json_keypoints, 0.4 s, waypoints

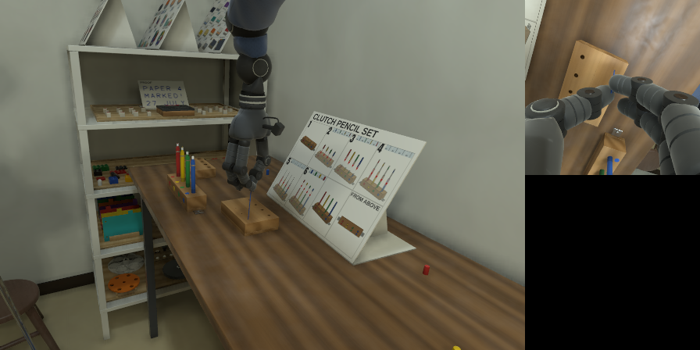R 659 -236 131, 0 1 -100, -99 -17 -1, 0, tips 0 -9 175, 15 5 174, -15 17 178. Base. Camera 178 -846 412, 62 72 -32, 77 -64 5
{"arm": {"points": [658.5, -236.5, 250.6, 668.9, -233.9, 130.7, 649.2, -237.3, 130.5], "thumb": [0.0, -9.5, 174.9], "index": [15.2, 5.3, 174.0], "middle": [-15.2, 17.2, 178.1]}, "base": [0.0, 0.0, 0.000]}

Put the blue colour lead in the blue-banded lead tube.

{"arm": {"points": [658.5, -231.6, 290.0, 668.8, -229.1, 170.0, 649.1, -232.4, 169.9], "thumb": [0.0, -7.9, 174.5], "index": [15.2, 2.9, 173.3], "middle": [-15.2, 17.6, 178.1]}, "base": [-0.2, 0.2, 0.000]}
